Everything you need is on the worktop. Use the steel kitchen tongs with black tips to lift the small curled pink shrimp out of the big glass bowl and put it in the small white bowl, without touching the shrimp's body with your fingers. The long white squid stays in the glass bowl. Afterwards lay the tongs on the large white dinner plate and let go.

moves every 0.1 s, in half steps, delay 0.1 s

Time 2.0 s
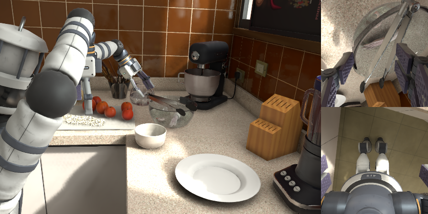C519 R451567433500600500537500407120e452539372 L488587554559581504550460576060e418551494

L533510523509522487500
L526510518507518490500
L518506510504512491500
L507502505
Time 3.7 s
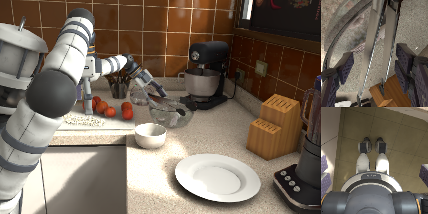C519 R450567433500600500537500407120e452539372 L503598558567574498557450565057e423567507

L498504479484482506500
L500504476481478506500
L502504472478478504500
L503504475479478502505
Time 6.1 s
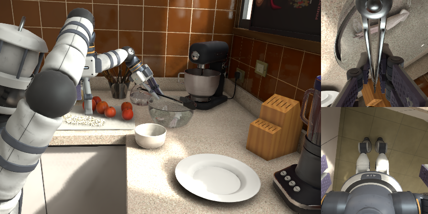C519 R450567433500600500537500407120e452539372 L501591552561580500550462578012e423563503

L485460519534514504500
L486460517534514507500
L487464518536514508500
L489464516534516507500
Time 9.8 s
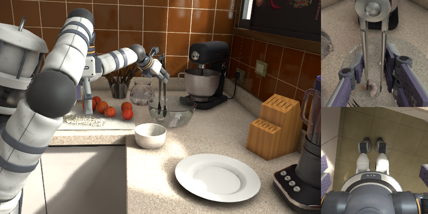C519 R450567433500600500537500407120e452539373 L506572555546555570583500445028e431556471

L498524499500500500490e496494492
L498518499e498494499
L501512498e498498499
L500504500e499498502
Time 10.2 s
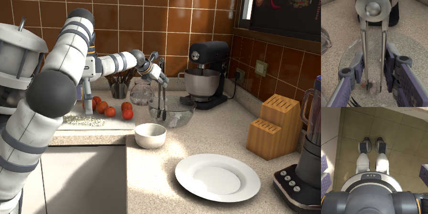C519 R450567433500600500537500407120e452539373 L506576555546555570583500445028e430555469

hold
hold
hold
hold
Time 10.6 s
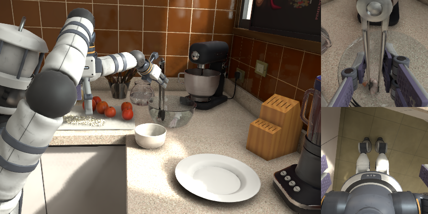C519 R450567433500600500537500407120e452539372 L506577555546555570583500445021e430555470

L500500500500500500494
hold
hold
hold
Le491490509
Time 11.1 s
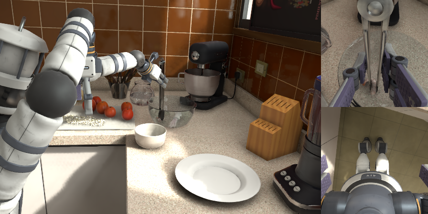C519 R450567433500600500537500407120e452539373 L506577555546555570583500445020e430555470

Le483480517
Le478476521
Le477478526
Le478482528
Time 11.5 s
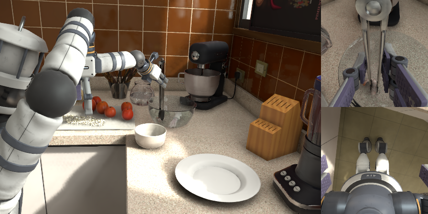C519 R450566433500600500537500407120e452539372 L506577555546555570584500445019e427552472

Le478484528
Le479484529
Le480488532
Le480492535
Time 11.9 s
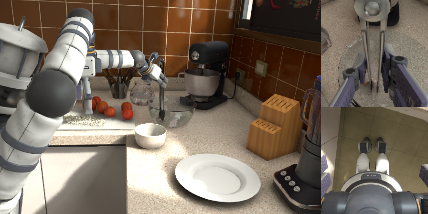C519 R450566433500600500537500407120e452539372 L506577555546555570584500445019e423548478

L500500500e479494537
Le481494538
Le481498541
Le482504543
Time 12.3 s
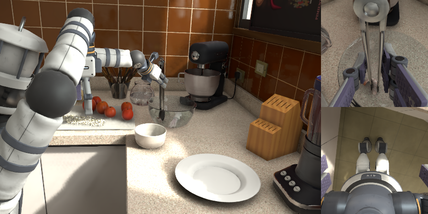C519 R450566433500600500537500407120e452539372 L506577555546555570584500445019e418547486

Le485508546
Le485512546
Le488516545
Le492520546
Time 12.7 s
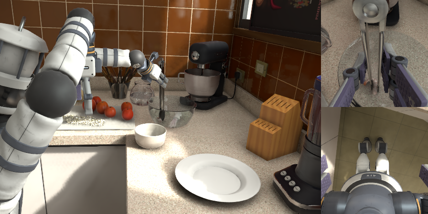C519 R450567433500600500537500407120e452539372 L506577555546555570584500445019e415548495

Le493522544
Le496528544
L501500498e500532539
L499486494501498498500e502518518
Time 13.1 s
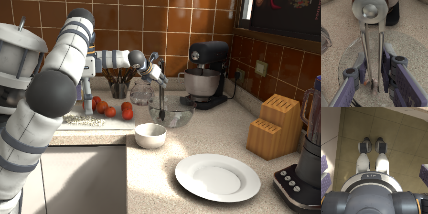C519 R450567433500600500537500407120e452539372 L506577555546555570584500445019e413553505

L498466486501494496500e503500495
L493440471501492496500
L491418457501492496500
L489410446501490496500
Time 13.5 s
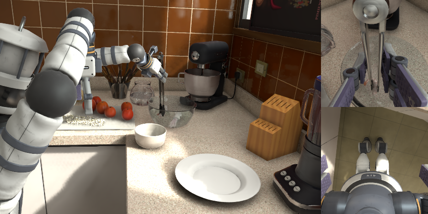C519 R450566433500600500537500407120e452539372 L505567551544554572586498449019e414554505

L486406439502488497500
L483416430501488498500e528486432
L481426419501486498500e533494425
L482454414500486500500
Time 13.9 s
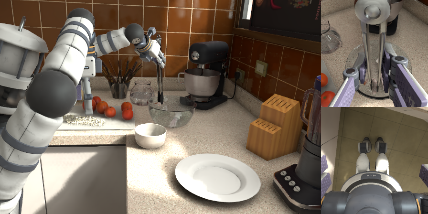C519 R451567433500600500537500407120e452539373 L501549536539554575590496456019e418549491

L486482412499486502500
L489516414498484503500
L495546421495484504500
L497570427494484505500
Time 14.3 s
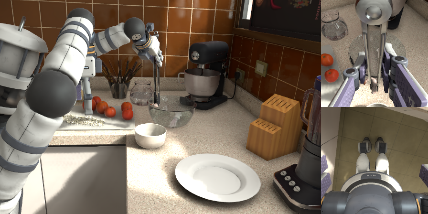C519 R450567433500600500537500407120e452539373 L499547518530555578594497466019e423548478

L495584433494486505500
L494588439494488505500
L492586445494488505500
L494572457495490504500
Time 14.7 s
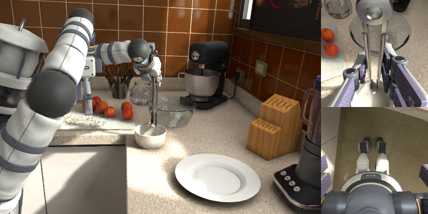C519 R450567433500600500537500407120e452539373 L498565503520559578597499476019e423548475

L496554471496492502510
L497536483496496502506
L499520494
L500508500
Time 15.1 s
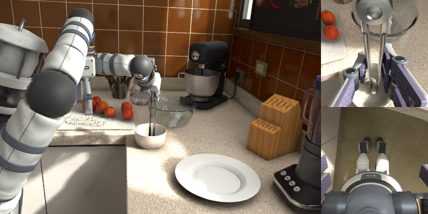C519 R450567433500600500537500407120e452539372 L497575498516561578598500480019e424549474

hold
L500500500
hold
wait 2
L500484500
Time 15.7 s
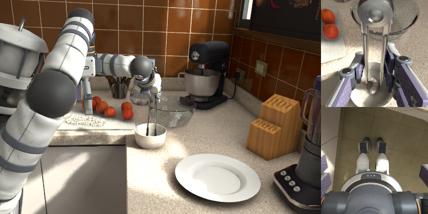C519 R450567433500600500537500407120e452539372 L497576498516561578598500480027e425550474

L500468500500500500490
L498454499500500500490
L498448499500500500490
L500456500501500498490
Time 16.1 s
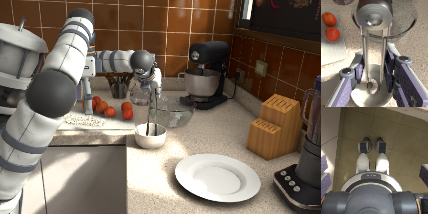C519 R450567433500600500537500407120e452539372 L497570498516561577598500480024e425550472

L502470501503500500491
L502484501502500501492
L501494498
hold
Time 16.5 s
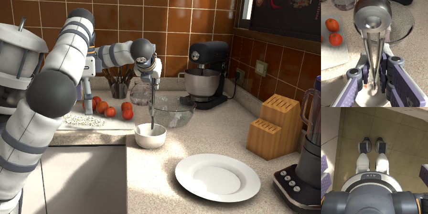C519 R450567433500600500537500407120e452539373 L497563498515561577598500480012e427551468

L500498500501500498495
hold
hold
L495494507492496494500
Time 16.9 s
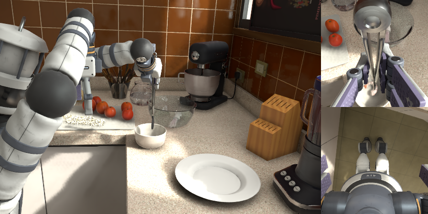C519 R450567433500600500537500407120e452539372 L497563498516561578598500480012e427551468

L490488510484494489500
L490486510477492484500
L494490505474488482500
L498496499472486481500
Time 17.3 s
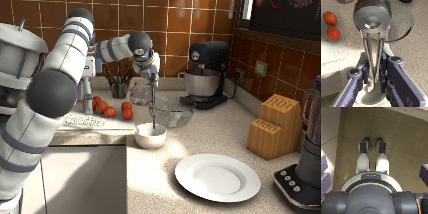C519 R450566433500600500537500407120e452539372 L496561499518568572598490485012e425550470

L501502491472486481500
L505512486472486481500
L511522481469484481500
L517528475470484484500
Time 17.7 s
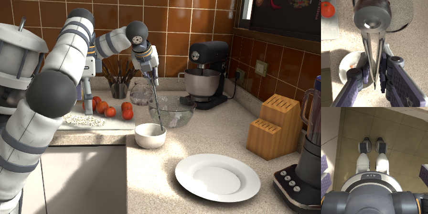C519 R450567433500600500537500407120e452539372 L496561498522578558596474499012e425550472

L523534470470484484500
L526538467470484484500
L530540465470484484500
L535544461469484485500
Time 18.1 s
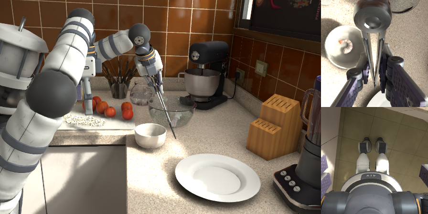C519 R451567433500600500537500407120e452539372 L501569492527587542591463518012e427552474

L537546458468484487500
L538546456468484487500e514524515
L540548453466484486500
L542548454468484487500
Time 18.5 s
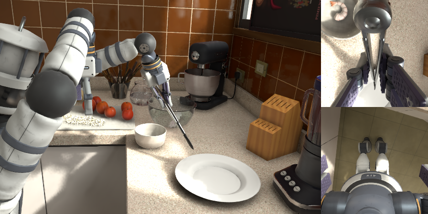C519 R450566433500600500537500407120e452539372 L509579483532591525583460538012e431556475

L543548452466484489500
L546548449466484489500
L546548449466484489500
L544548448466484489500
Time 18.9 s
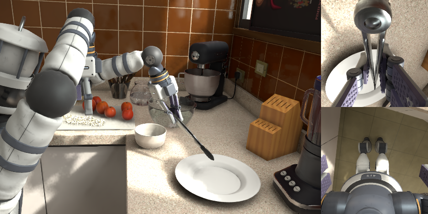C519 R451567433500600500537500407120e452539372 L519590473538592506574465558012e434562476

L542548447466486489500
L541548448466486489500
L538548449465484488500
L537548450466484489500
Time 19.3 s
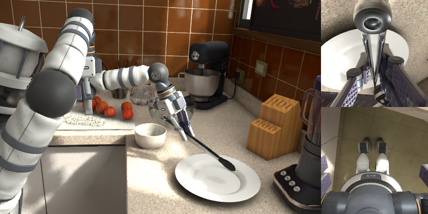C519 R450567433500600500537500407120e452539372 L528600461546588489563476574012e437568478

L533546452468486490500
L529544455471488489500
L526542460472488490500
L521536466479490492500e510530514
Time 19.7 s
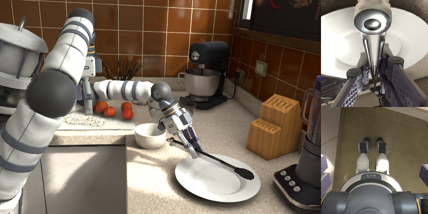C519 R451567433500600500537500407120e452539372 L536612450556578473552492585012e439575482

L517532473483494493540e506526512
L510528485491496496540e504520508
L503518495497500498540e503506502
L500512500500500500540e499502502
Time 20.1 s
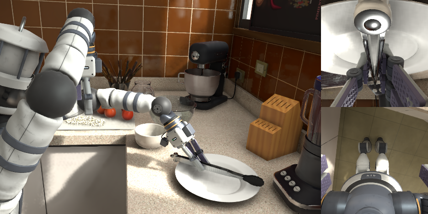C519 R450566433500600500537500407120e452539372 L539618445560573468547500588012e440579484

L499504502500500500540
L498502499500502500531
hold
hold
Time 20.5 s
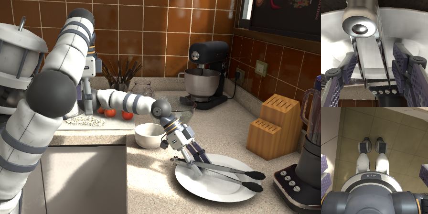C519 R451567433500600500537500407120e452539372 L539619445560573468548500588055e440579484

hold
L494480505
L486456510
L476432513
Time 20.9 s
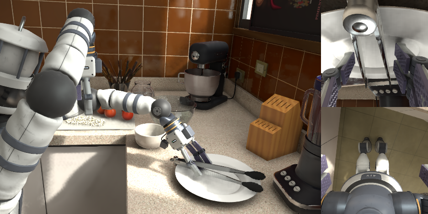C519 R451567433500600500537500407120e452539372 L539618445560573468548500588057e440578485

L470418515
L470414518
L472422515
L481444509
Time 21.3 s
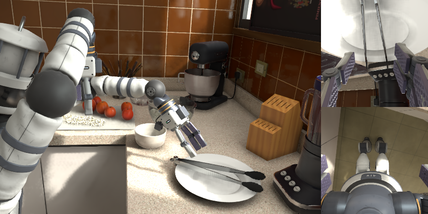C519 R450567433500600500537500407120e452539372 L533601449561573468548499588057e435569488

L488464506
L495482504
hold
hold
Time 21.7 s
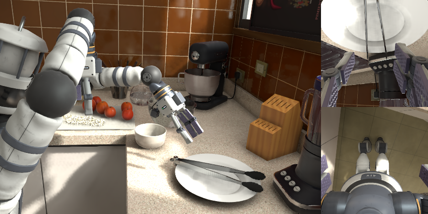C519 R450567433500600500537500407120e452539372 L530592450560573468548500588057e432564489

hold
hold
hold
hold
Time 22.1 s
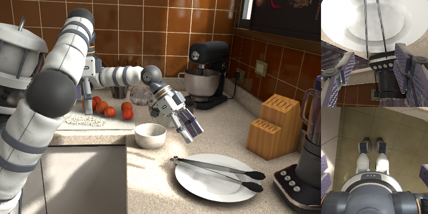C519 R450567433500600500537500407120e452539372 L530592450560573468548500588057e432565488

hold
hold
hold
hold
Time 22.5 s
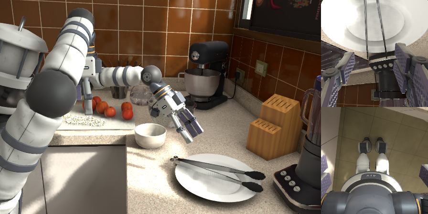C519 R450567433500600500537500407120e452539372 L530592450560573468548500588057e432565488

done
